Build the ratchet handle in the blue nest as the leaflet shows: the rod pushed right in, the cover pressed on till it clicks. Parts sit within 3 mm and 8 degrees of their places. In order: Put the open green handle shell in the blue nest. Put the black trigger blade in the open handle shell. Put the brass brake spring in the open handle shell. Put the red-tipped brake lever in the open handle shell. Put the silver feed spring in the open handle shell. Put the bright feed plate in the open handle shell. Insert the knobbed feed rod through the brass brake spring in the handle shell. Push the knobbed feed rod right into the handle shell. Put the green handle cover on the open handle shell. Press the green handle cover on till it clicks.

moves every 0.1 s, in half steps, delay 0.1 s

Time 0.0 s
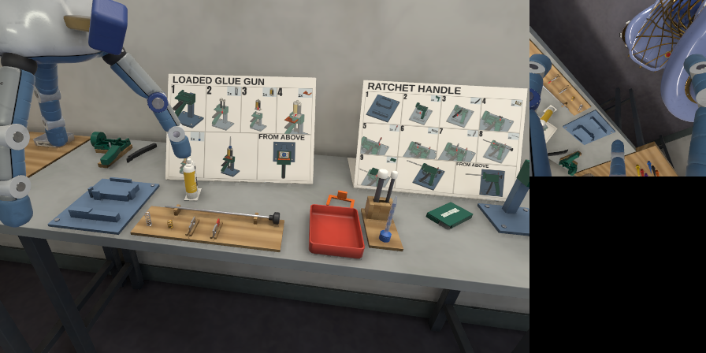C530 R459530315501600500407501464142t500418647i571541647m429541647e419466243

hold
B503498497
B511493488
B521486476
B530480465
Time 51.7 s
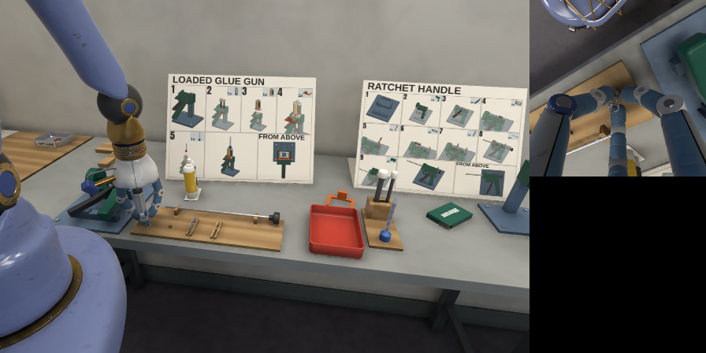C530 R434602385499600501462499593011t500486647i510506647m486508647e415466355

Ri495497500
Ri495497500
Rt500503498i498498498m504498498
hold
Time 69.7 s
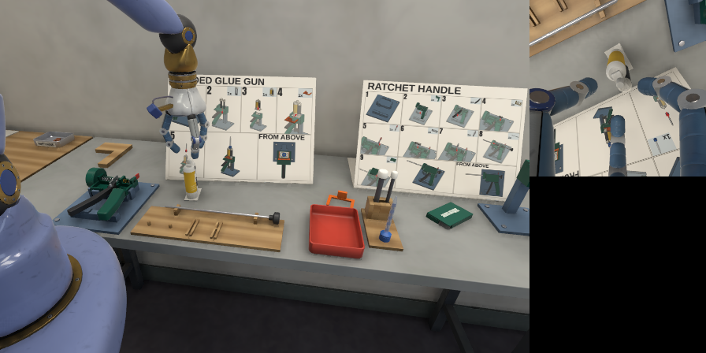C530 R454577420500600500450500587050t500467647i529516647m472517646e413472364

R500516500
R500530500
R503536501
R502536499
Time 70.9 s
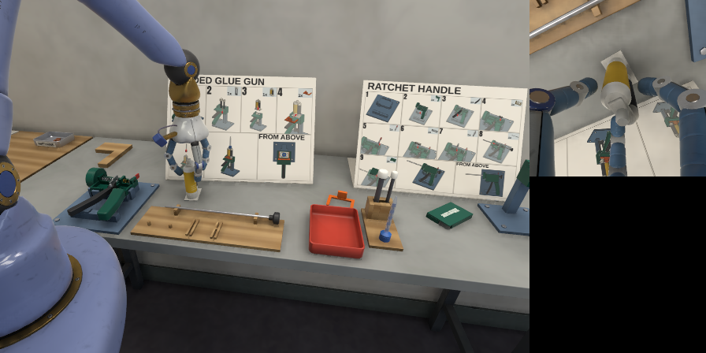C530 R454593420500600500450500587050t500467647i529516647m472517646e414478373

Rt500509500i493496500m507496500
Rt500512500i489494500m510494500
Rt500513500i489494500m510494500
Rt500507500i489494500m510494500
Rt500502498i498498498m501499499
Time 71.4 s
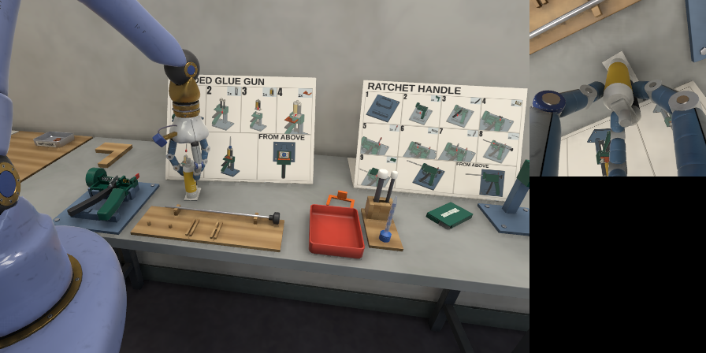C530 R454593420500600500450500587028t500478648i520513648m481511647e414478373

Rt500504497i494494496m503498498
R500500500t500506497i494494495m503499497
Rt500507498i493493496m505498498
Rm504498499
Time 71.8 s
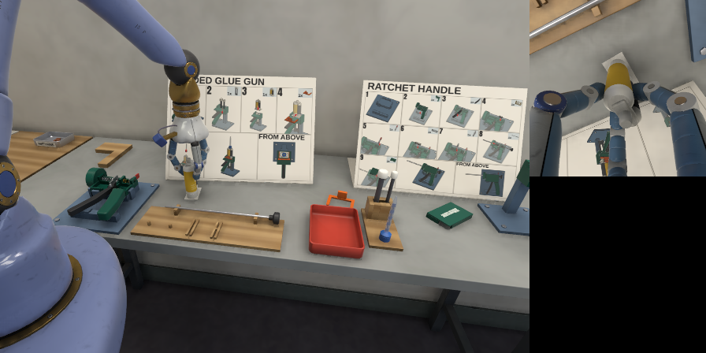C530 R454593420500600500450500587025t500479646i519513647m484509645e414478373

Rm502499499
hold
hold
hold
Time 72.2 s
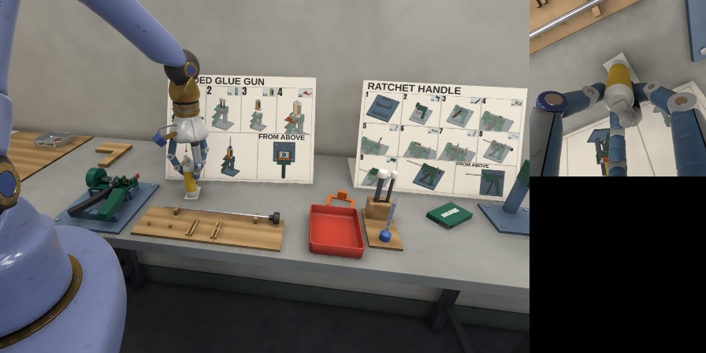C530 R454593420500600500450500587024t500479647i519513647m485508645e414478373

Ri494492497
R500498500
hold
hold
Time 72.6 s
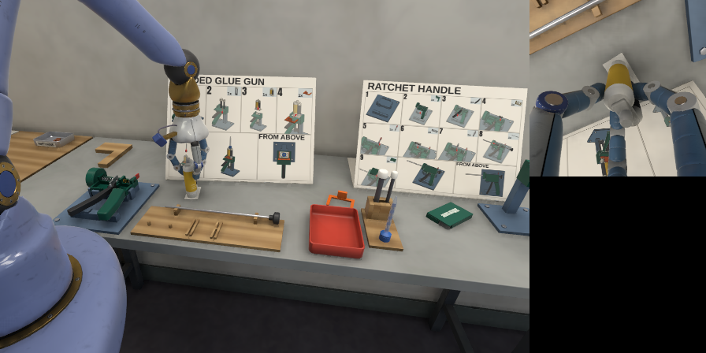C530 R454593420500600500450500587024t500479647i519512647m485508644e414478373

Ri493491496m501501500
hold
R501498502
R505494504
R509492511498502501500
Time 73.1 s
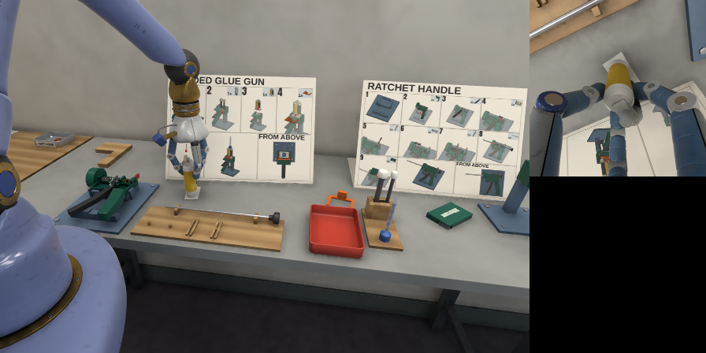C530 R454593421500600500450500587024t500479647i519512647m486509645e414478373

R515494519
R518498524498504501500
R520500527498504501500
R520500527498504501500
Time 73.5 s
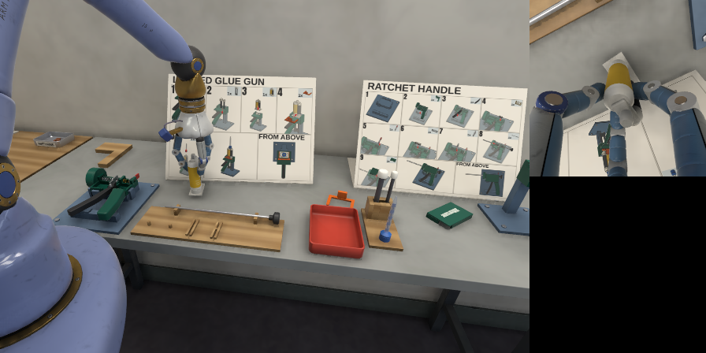C530 R458592425499600498452501588024t500479647i520512647m486509645e416482377

R514504517
R508506509500502500500t500505498i495493497m500501500
R503504505t500502499i498498499
Rt500499500i501500500
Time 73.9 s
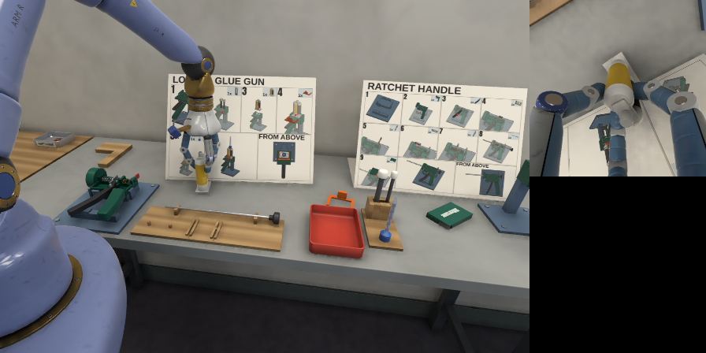C530 R460593428499600497454502589024t500479647i520512647m485509645e417484379

Rt500498500i501500500m499500500
Rt500498500i501501500m498501500
Rt500498500i502501500m497501500
Rt500495500i505502500m494503501
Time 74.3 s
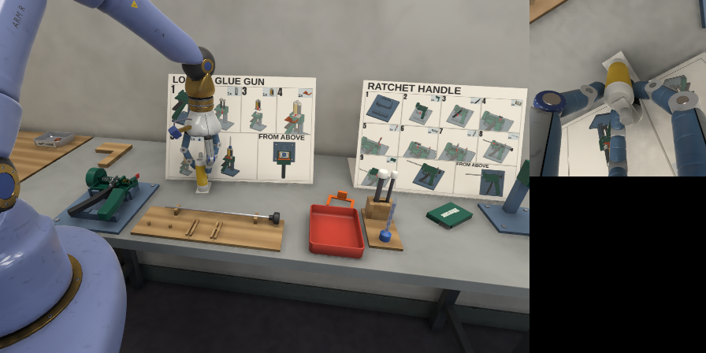C530 R460593429499600498454502589028t500476647i521513647m484509645e417484379

Rt500491499i508504499m489506501
Ri506503499m490506501
Rt500495500m493504501
Rm496502501
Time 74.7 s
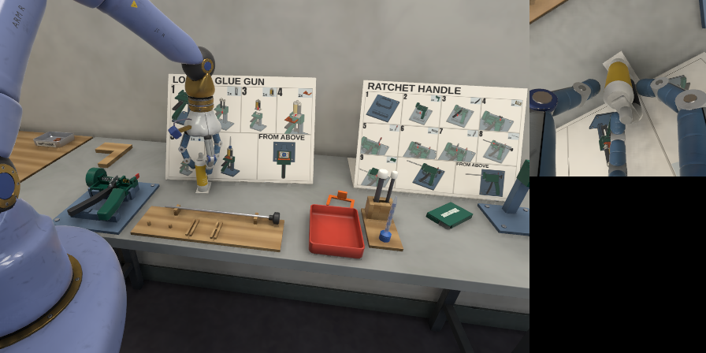C530 R460593429499600498454502589047t500468646i528517646m474515646e417484379

hold
hold
hold
R500474500
R500448500
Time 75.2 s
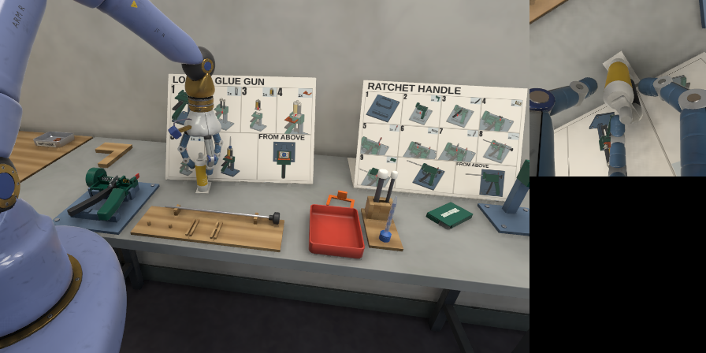C530 R460591429499600498454502589050t500467647i529517646m472516647e417483378

R501430497
R505426492500494500500t500503500i498499500m502499500
R520444468500470500500t500509500i493496500m507496500e508470464
R537470443501446502500t500512500i490494500m510494500e522470460
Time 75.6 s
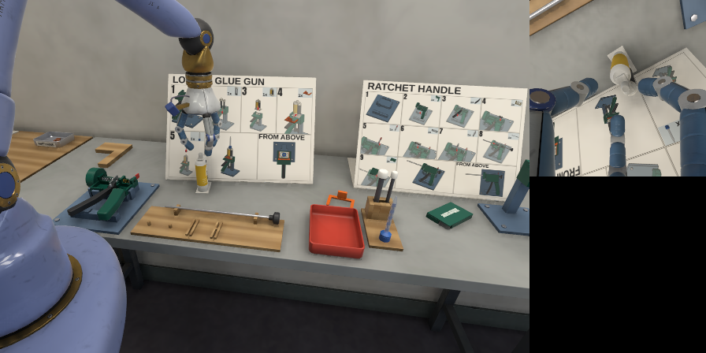C530 R462576425499600498445501584044t500470647i527516646m474515647e417476371

R546494432501432502500t500511500i490494500m510494500
R550514430500428500500t500506500i496497500m505497500
R552528433500426500500i496497500m503498500
R551536436500424500500t500504498i496497498m505497498
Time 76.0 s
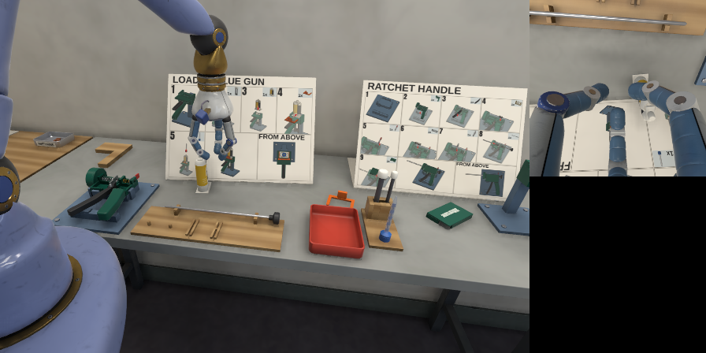C530 R473579410499600499410500543024t500481647i519511647m482510647e426471363

R551542439500424500500t500501500i498499500m501499500
R552544440502426499500
R550548444503426501500t500498501m499501501
R543550448500428500500t500499500
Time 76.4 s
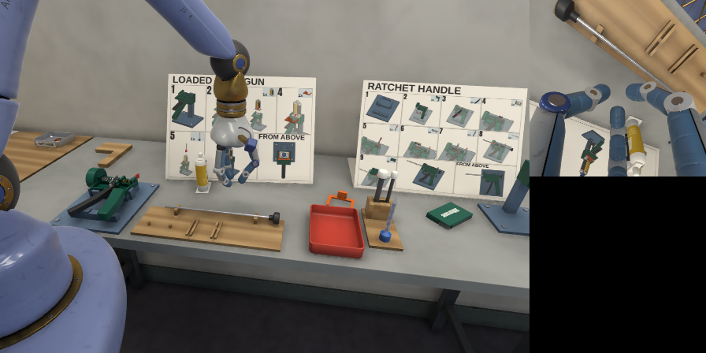C530 R485589397499600499401499487021t500482647i517510646m484509647e437472360

R529544464500442500500e549510492
R516536480502458499500e545506485
R509520492502478499500
R503506498
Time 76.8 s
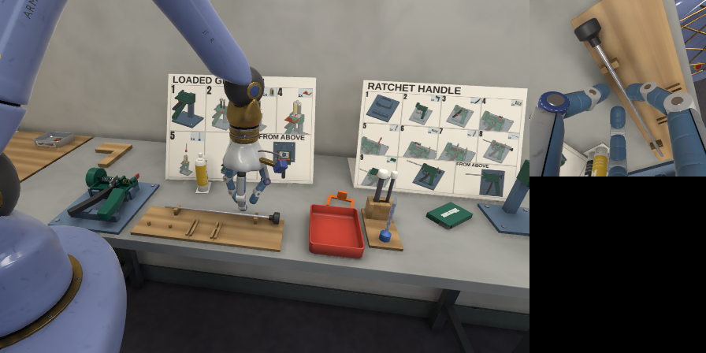C530 R490597392500600499410499456022t500481647i517510646m484509647e446474359

hold
hold
R499516498502500499500e511504498
R499532498e522510500
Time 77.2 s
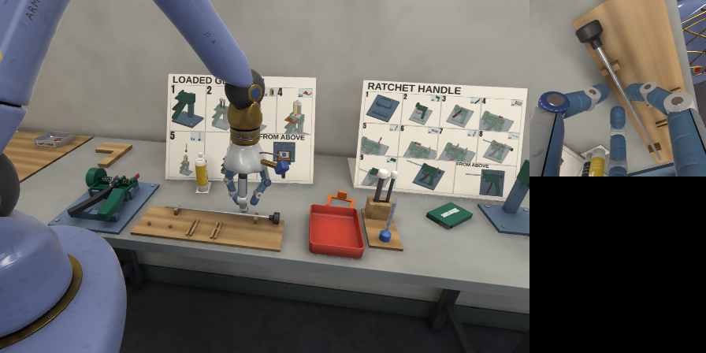C530 R489598392500600500410500456022t500481647i517510646m484509647e447474358

R499534498e524512501
R500526500e523510499
R500514500e513506499
R500506500e504502500
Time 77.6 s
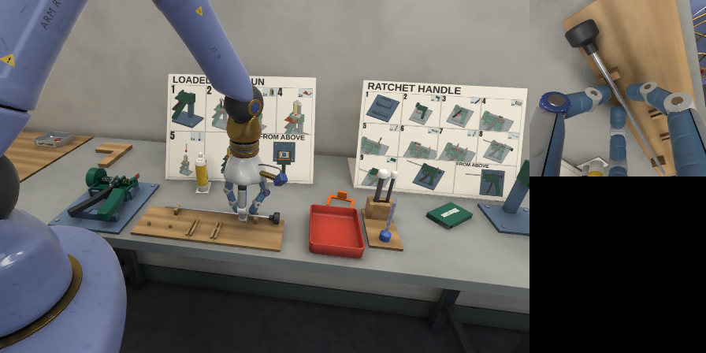C530 R489603392500600500410500456020t500484645i517510646m484509647e451476359

Rt500497502e503500501
Rt500500501i498499500m503498500
Rt500503501i496498500m505497500
Rt500504501i496498500
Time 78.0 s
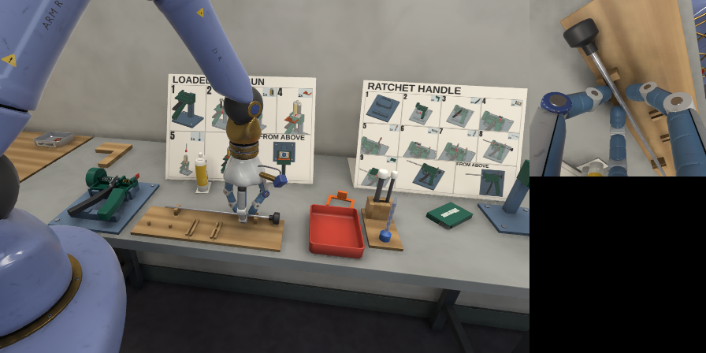C530 R489604392500600500410500456017t500484646i515509647m485508647e452477359

Rt500504500i496498500m506497499
Rt500505500i496497500m506497499
Rt500501500i496497500m506497499
Ri496497500m506498499
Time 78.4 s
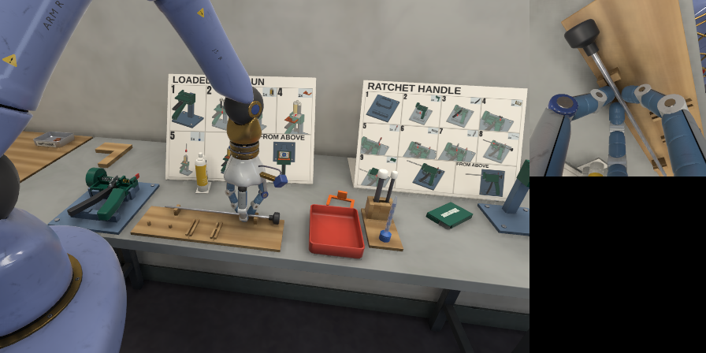C530 R489604392500600500410500456009t500488647i511506647m489505647e452477359

Rt500499499i500500499m507498499
Ri500500499m507498499
Rt500505498i495497497m506499497
Ri494497498
Rt500504499
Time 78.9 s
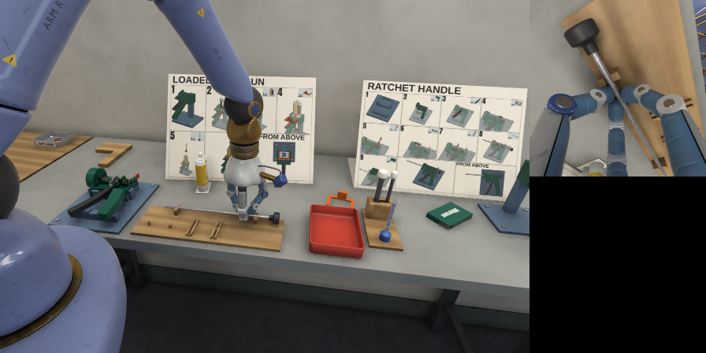C530 R489604392500600500410500456006t500489646i511506647m491503647e452477359

hold
hold
R497482499502500499500e496490486
R492468503e491480472
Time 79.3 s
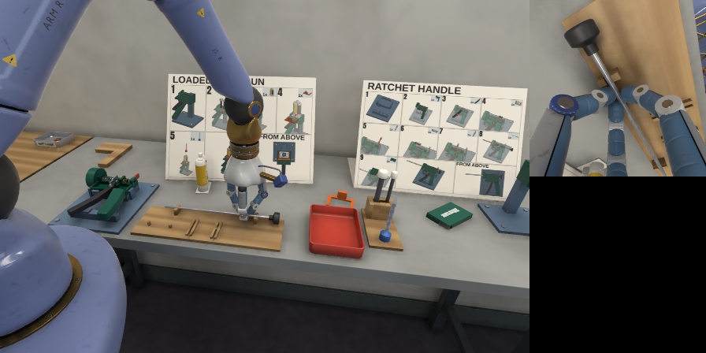C530 R489603392500600501410501456006t500489646i511506647m491503647e452476358

R478468510506500498500e489478469
R465480516509500499500i494497497e489480472
R458486520512500500500i493497497e488482474
R452488522513502499500e488484474
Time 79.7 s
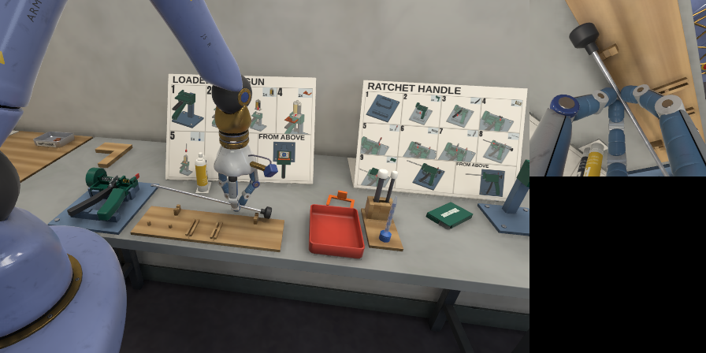C530 R482597395501600507410504456005t500490646i511506648m492503646e449471351

R449490524516502499500e484484479
R450492523516500499500i494497497m504499498
R456494521512500500500
R465496516510500501500
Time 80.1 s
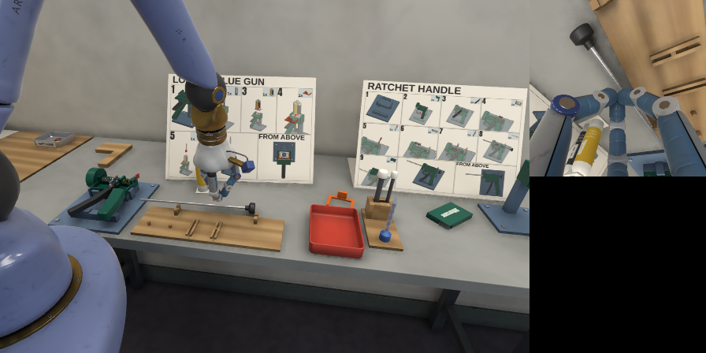C530 R472596401503598518410510458001t500491646i507504646m493503646e445468348

R481498508t500503501i497498501m503499501
hold
Rt500504500
Ri496497498m505498498
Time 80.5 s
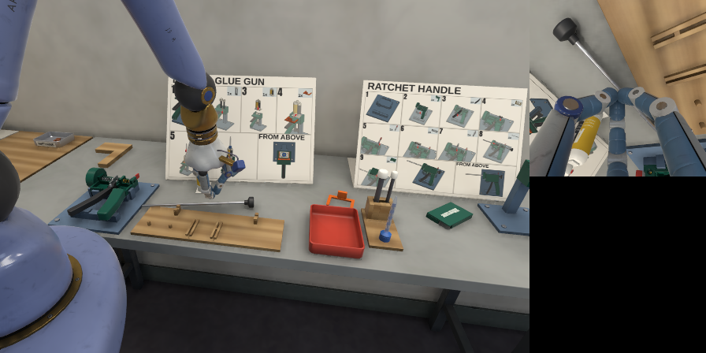C530 R469595402502598520410511458000t500492647i507504648m493503648e444468347

Rt500505498i494496497m507497497
hold
hold
hold
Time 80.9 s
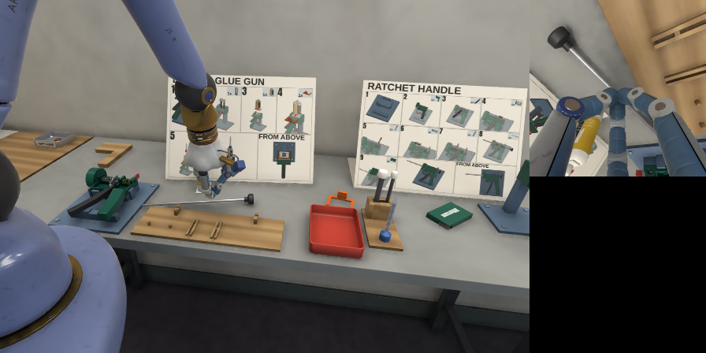C530 R469595402502598520410511458000t500492647i506504648m494503648e444468347

Ri494496496m507497496
hold
hold
R505504511493492500500t500502498i497498497m504499497
R510510522486482500500t500495499i503502499m497502499
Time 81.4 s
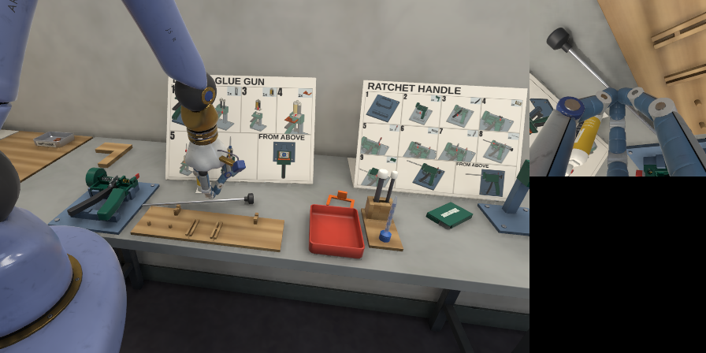C530 R469595402502598519410510457000t500492647i506504648m494503648e445468349

R514514529483476499500t500490499i509505499m491506499
R514512529481476500500t500490500i509505500m490506500
R514512529483476499500m492505500
R513512527484478498500
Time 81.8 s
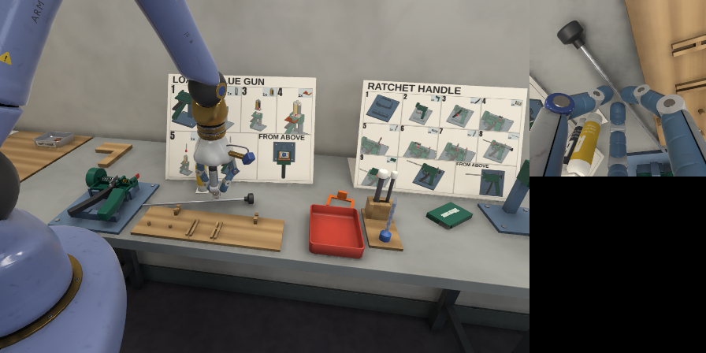C530 R472598408500600506419503441017t500483647i514508647m486508647e448474358

R508506516490486499500i502501500
hold
R500500500
hold
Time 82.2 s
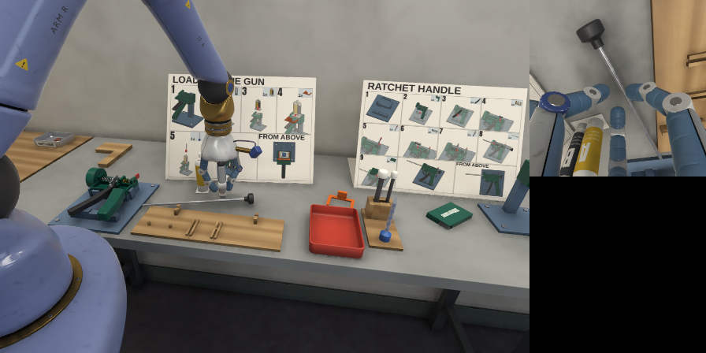C530 R473600410500600500425500434022t500481647i516509647m483510647e449477361

hold
hold
hold
R499500498
hold
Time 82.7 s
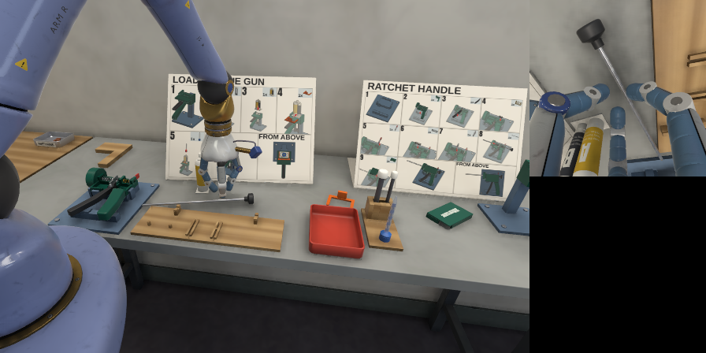C530 R473600410500600500425500434022t500481647i517509647m483510647e449477361

hold
R499516498
R498530497
R499532498
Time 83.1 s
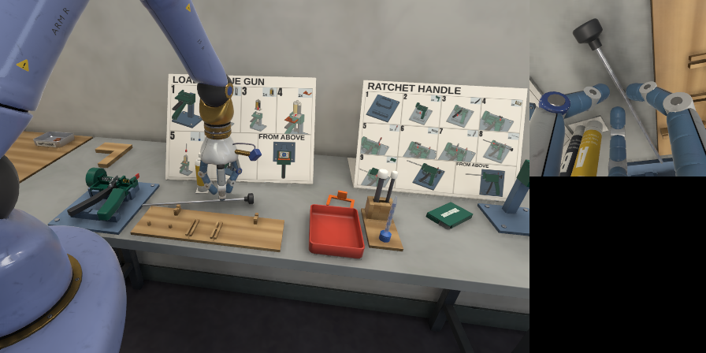C530 R473603410500600500425500434022t500481647i517509647m483510647e450478363

R499528498500498500500
R500516500
R500504500
hold
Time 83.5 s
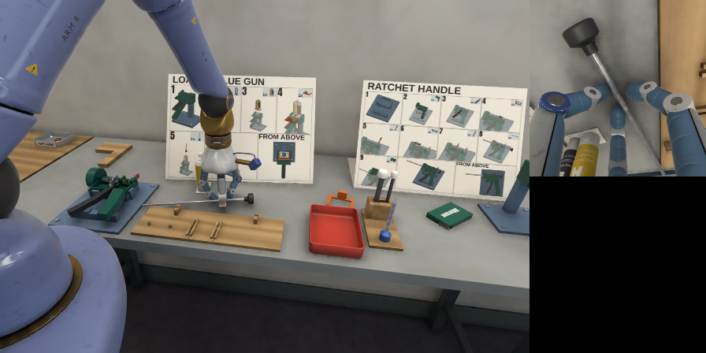C530 R473607410500600500425500433022t500481647i517509647m483510647e451480364

Rt500505500i495497500m504497500
hold
Rt500506500i495497500m504497500
Rt500505500i495497500m505498500
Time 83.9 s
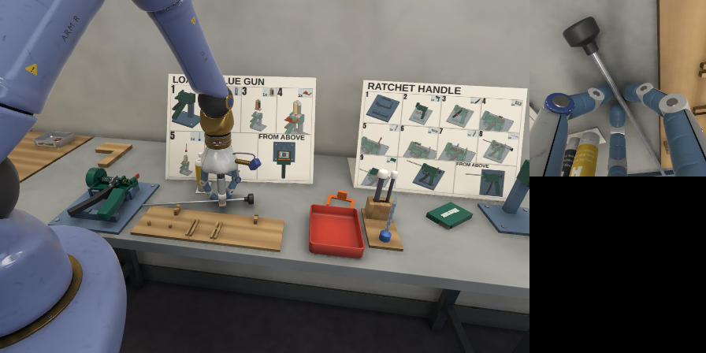C530 R473607410500600500425500433013t500486647i512507647m487507647e451480364

Rt500505500i495497500m505498500
Rt500506500i499499500m505498500
Rt500501500i499500499m506497500
Rm507497499
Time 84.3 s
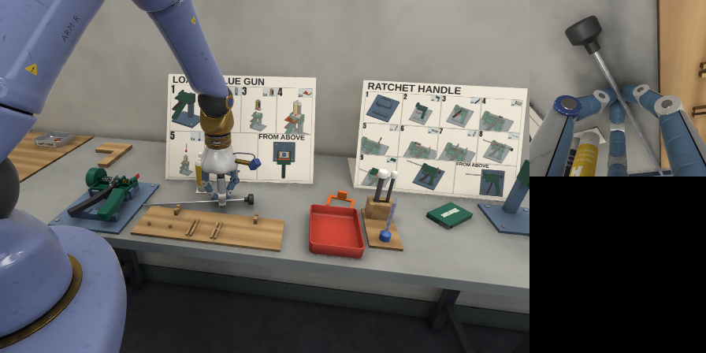C530 R473607410500600500425500434007t500491647i512507648m490505648e451480364

Rt500502499i495497498m503499499
Rt500505498i492496497m505498497
hold
hold
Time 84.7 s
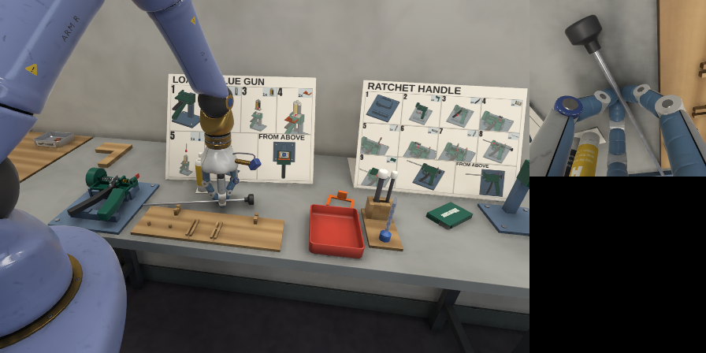C530 R473607410500600500425500434003t500492647i511507648m492503647e451480364

R499482498500502500500
R498466497503504501500
R494464487510510501500
R490470478514518500500
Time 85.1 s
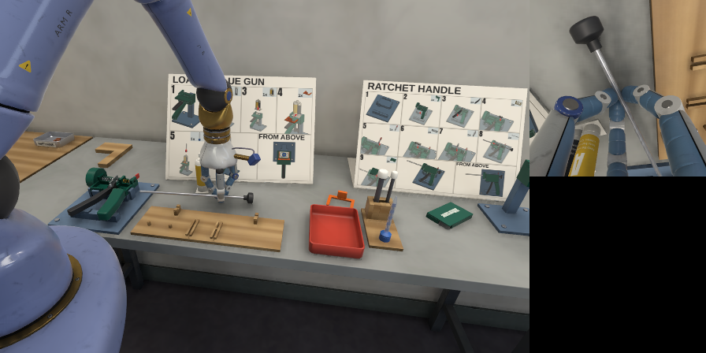C530 R472602409500600504423502437003t500492647i511507648m492503647e449476360

R487476473516522502500
R485480474518522502500
R488484477517520501500
R489486479516518502500i494495496m503500498
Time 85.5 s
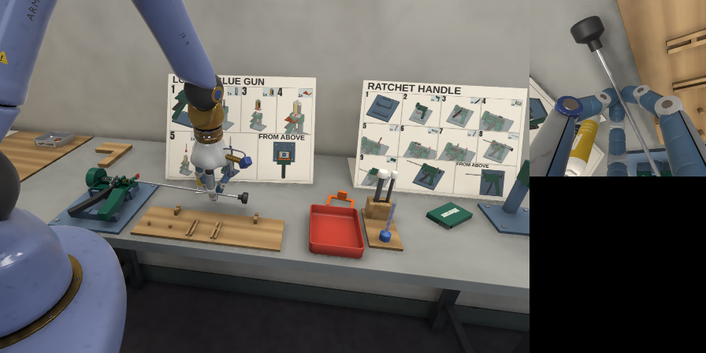C530 R469597403501599517413509451003t500492647i511507648m492503647e446469350

R494492487
hold
hold
hold
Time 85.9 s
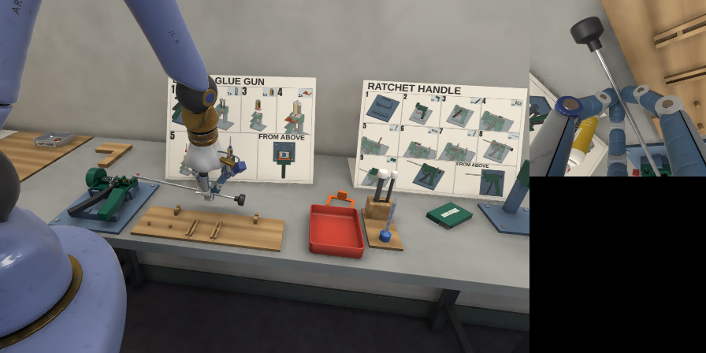C530 R469596402501598521411510455003t500492647i511507647m492504646e446468347

R500498500500502500500
R498502508500502496500
R496510524500502488500
R496514534498504482500
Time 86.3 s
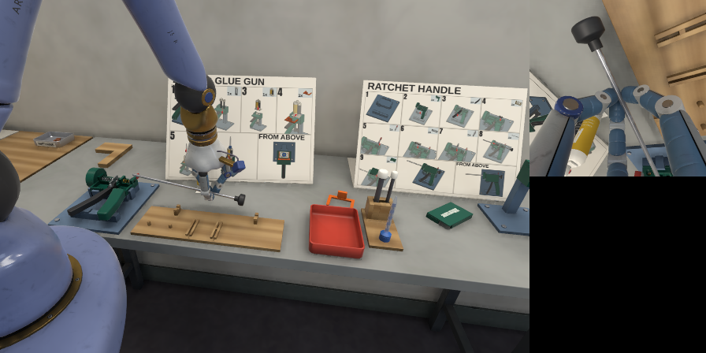C530 R469597404505598520411513456003t500492647i511507647m492504646e444469350

R495514537497506481500
R492512532498504482500
R489508524499502487500
R489504512499502491500
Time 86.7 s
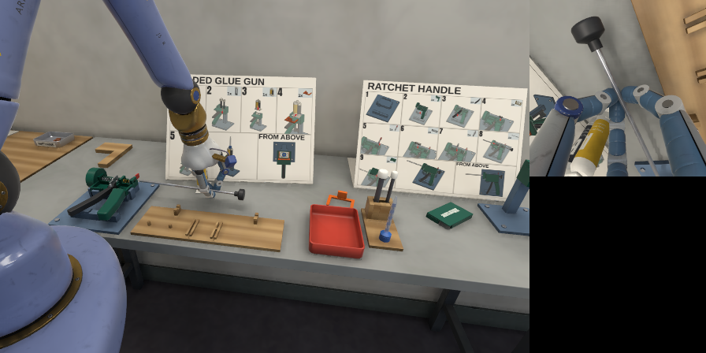C530 R467600411517597519412523458003t500492647i511507647m492504646e434471360

hold
R498500501
hold
hold
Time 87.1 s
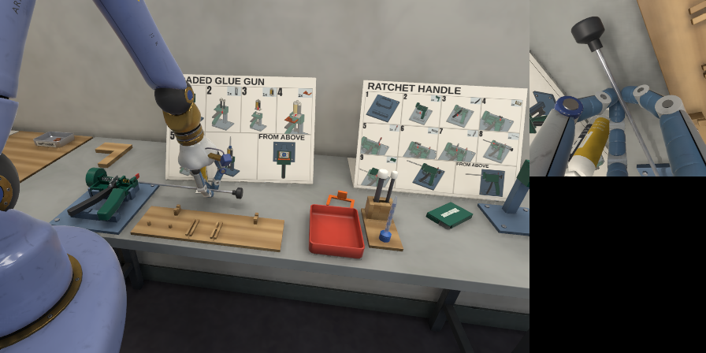C530 R466600412519596518412525459003t500492647i511507647m492504646e432471361

R496498500
R491498501500498500500
R488500500
R487500501
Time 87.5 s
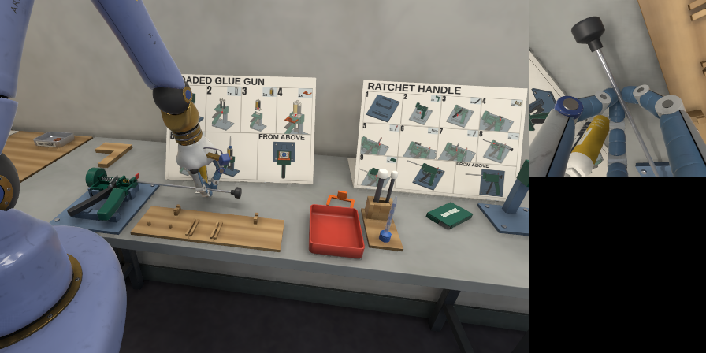C530 R465600412519596519413525458003t500492647i511507647m492504646e431471361

R485500503
R485500503
R485498503
R485498503
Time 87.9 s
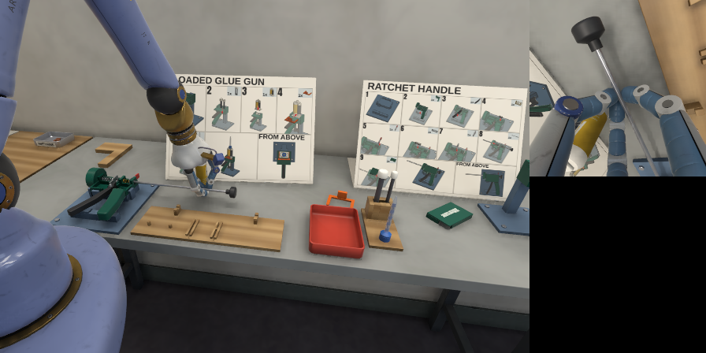C530 R461600412519596519413525458003t500492647i511507647m492504646e429471362

R481500503
R478500502498500501500
R476500504
R474500505
